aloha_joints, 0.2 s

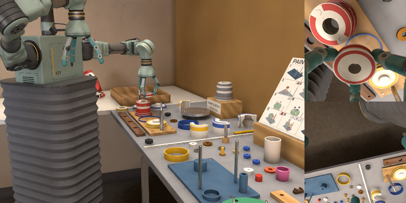R joints 118 41 -78 122 -102 130 130, 341 -170 370, 0 0 -100, 0 100 0, 142, tips 0 -82 147, 71 41 147, -71 41 147. L joints 85 78 -84 132 -126 112 54, 337 364 149, 0 0 -100, 80 61 0, 57, tips 0 36 146, 32 -18 146, -31 -18 146. Torso joints 381. Base. Camera 1159 -1138 473, -46 86 -21, 89 46 -2
[1.484, 1.365, -1.462, 2.299, -2.207, 1.951, 0.949, 0.40, 0.000, 0.036, 0.146, 0.032, -0.018, 0.146, -0.031, -0.018, 0.146, 2.052, 0.724, -1.357, 2.124, -1.789, 2.268, 2.264, 1.00, 0.000, -0.082, 0.147, 0.071, 0.041, 0.147, -0.071, 0.041, 0.147, 0.381, 0.000, 0.000, 0.000]

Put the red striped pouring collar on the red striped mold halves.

[1.442, 1.543, -1.472, 2.360, -2.197, 1.882, 0.902, 0.30, 0.000, 0.023, 0.143, 0.016, -0.009, 0.141, -0.016, -0.009, 0.140, 2.052, 0.723, -1.359, 2.122, -1.791, 2.268, 2.262, 1.00, 0.000, -0.082, 0.147, 0.071, 0.041, 0.147, -0.071, 0.041, 0.147, 0.381, 0.000, 0.000, 0.001]
